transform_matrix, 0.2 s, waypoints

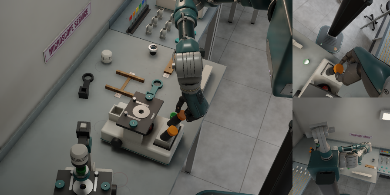R 299 -29 163, 42 -13 -90, -85 28 -44, 15, tips 15 26 124, 15 68 125, 7 45 63, -10 43 56, -22 42 51. Base. Camera 385 862 1186, 3 -68 -73, -99 -9 5
matrix: -0.306 -0.854 0.421 0.299 -0.952 0.276 -0.134 -0.029 -0.002 -0.442 -0.897 0.163; gripper: 0.015; thumb: 0.015 0.026 0.124; index: 0.015 0.068 0.125; middle: 0.007 0.045 0.063; ring: -0.010 0.043 0.056; little: -0.022 0.042 0.051
base: 0.000 0.000 0.000

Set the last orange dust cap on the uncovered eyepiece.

matrix: -0.306 -0.854 0.422 0.300 -0.952 0.275 -0.133 -0.031 -0.002 -0.442 -0.897 0.159; gripper: 0.001; thumb: 0.016 0.042 0.120; index: 0.017 0.053 0.121; middle: 0.007 0.044 0.062
